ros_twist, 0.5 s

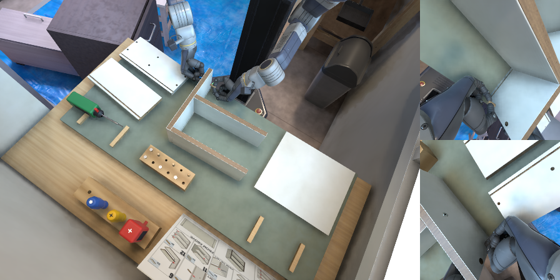R 328 -25 70, -4 86 -50, 36 -45 -82, 0, tips 21 44 80, 17 48 125, 6 43 75, -10 40 67, -23 39 59. L 320 10 61, 5 -97 -26, -32 -26 91, 0, tips 18 -36 105, 19 -55 108, 6 -45 64, -10 -42 57, -22 -41 52. Base. Camera 786 240 840, -33 -14 -93, -55 83 7

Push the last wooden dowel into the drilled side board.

right_twist: {linear: {x: -0.001, y: 0.000, z: 0.000}, angular: {x: 0.00, y: 0.01, z: -0.01}}
right_gripper: {position: 0.000}
right_thumb: {thumb_x: 0.000, thumb_y: 0.000, thumb_z: 0.000}
right_index: {index_x: 0.000, index_y: 0.000, index_z: 0.000}
right_middle: {middle_x: 0.000, middle_y: 0.000, middle_z: 0.000}
right_ring: {ring_x: 0.000, ring_y: 0.000, ring_z: 0.000}
right_little: {little_x: 0.000, little_y: 0.000, little_z: 0.000}
left_twist: {linear: {x: 0.000, y: -0.004, z: 0.000}, angular: {x: 0.00, y: 0.00, z: 0.00}}
left_gripper: {position: 0.000}
left_thumb: {thumb_x: -0.002, thumb_y: 0.005, thumb_z: -0.001}
left_index: {index_x: -0.001, index_y: -0.003, index_z: 0.002}
left_middle: {middle_x: 0.000, middle_y: 0.000, middle_z: -0.002}
left_ring: {ring_x: 0.001, ring_y: -0.003, ring_z: -0.002}
left_little: {little_x: -0.001, little_y: -0.002, little_z: -0.002}
cmd_vel: {linear: {x: 0.000, y: 0.000}, angular: {z: 0.000}}
